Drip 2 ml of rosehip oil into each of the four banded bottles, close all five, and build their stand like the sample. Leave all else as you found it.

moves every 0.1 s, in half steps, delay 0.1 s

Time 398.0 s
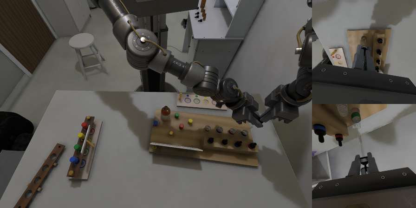C557 R601629312578553466540500592020e488574351 L599622312500600500460500408004e605528370

R500458500e491474483 L496458500
R488448505e475468471 L484448504
R473442507e457470463 L470442508
R450448515e436480458 L445448514
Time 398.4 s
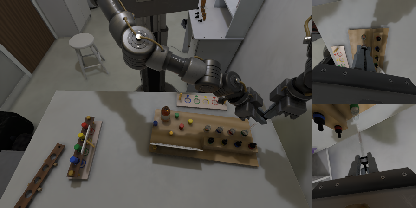C557 R600621312578553466540500592020e485569346 L598614313500600500460500408004e606522371

R429458519e417486456 L424458518
R408474523e399496459 L405474523
R399486526e395500466 L394486526
R392494530e390506475 L391494529
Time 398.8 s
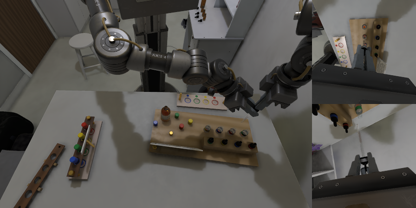C557 R585612315578553466541500591020e468566337 L584605316501600499461500408004e604515371

R394498531e395506482 L391498529
R394500531e395504489 L391500529
R395500529e394504496 L391500529
R395500529e395500501 L391500529
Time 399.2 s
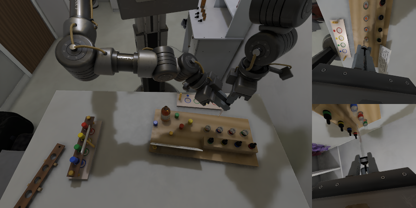C557 R562611321578553465541500591020e444568333 L560604322501600500461500408004e595515368

R394502531e395500508 L391500529e435494485
R392502530e394498514 L389500528e425486486
R392502530e393498521 L389500528e421492488
R395500529e393496528 L391500529e422500491
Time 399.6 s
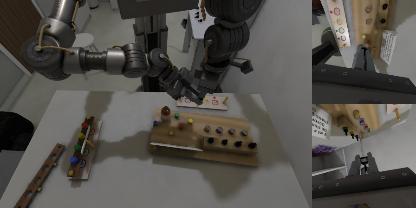C557 R539611327578553466540500591020e421568335 L537604328501600500461500408004e581513365

R400500527e399494534 L396500527
R419500524e416492532 L415498522
R438502519e435494527 L433500519
R462502513e458494517 L459500511
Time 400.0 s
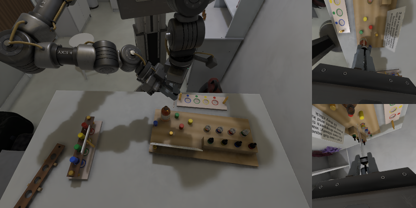C557 R518611333578552466540500592020e400567342 L516604333501600500460500408004e565513363

R483504506 L478502506
R496510502 L493510500
R500524500 L497522498
R502540501 L497538498
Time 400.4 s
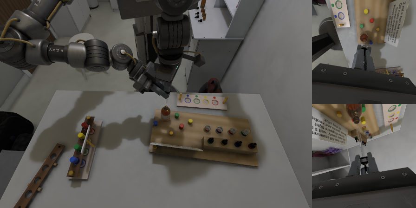C557 R512612334578553466540500592020e394567345 L510605335501600500461500408004e560514363

R502556501 L498554499
R502566501 L498566499
R503570499 L498568499
R504558500 L500556500
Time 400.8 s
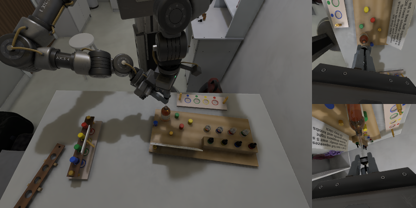C557 R512623334578553466540500592020e393576349 L510616335500600500460500408004e559522361

R504540500 L500538500
R503522502e509508501 L500520500
R504510500 L500508500
R504504500
